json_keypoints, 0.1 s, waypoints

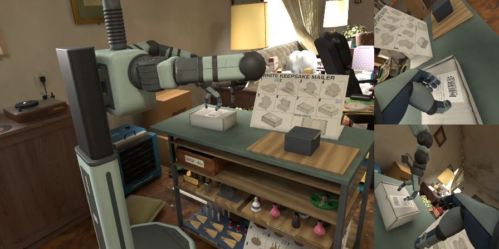R 542 -87 938, 22 41 -88, 68 59 44, 81, tips 12 -11 103, 18 89 104, 4 90 105, -11 89 102. L 578 118 826, -21 13 -97, -67 70 25, 42, tips 13 -12 104, 18 -66 105, 3 -68 106, -10 -66 102. Base. Camera -369 -1006 1283, 53 77 -35, 80 -59 -9
{"right": {"points": [515.3, -136.1, 1043.8, 507.6, -116.4, 915.4, 575.9, -57.4, 959.8], "thumb": [12.3, -10.6, 103.0], "index": [17.9, 89.1, 104.2], "middle": [3.6, 89.7, 105.3], "ring": [-10.8, 89.3, 102.1]}, "left": {"points": [603.8, 101.4, 942.0, 557.3, 139.3, 833.6, 598.7, 95.9, 818.3], "thumb": [12.9, -12.5, 104.2], "index": [17.8, -66.1, 105.3], "middle": [3.3, -67.7, 105.8], "ring": [-10.2, -65.9, 102.2]}, "base": [0.0, 0.0, 0.000]}

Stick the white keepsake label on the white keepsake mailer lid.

{"right": {"points": [518.5, -142.8, 1046.3, 507.1, -123.7, 918.1, 574.8, -62.6, 960.6], "thumb": [12.4, -11.1, 102.8], "index": [17.8, 89.1, 104.4], "middle": [3.6, 89.8, 105.0], "ring": [-10.7, 89.3, 102.1]}, "left": {"points": [600.1, 100.1, 934.9, 554.2, 139.0, 826.5, 594.2, 94.7, 811.2], "thumb": [13.0, -13.1, 104.5], "index": [17.9, -66.2, 105.3], "middle": [3.3, -67.1, 105.6], "ring": [-10.5, -65.3, 102.1]}, "base": [-0.1, 0.6, 0.000]}
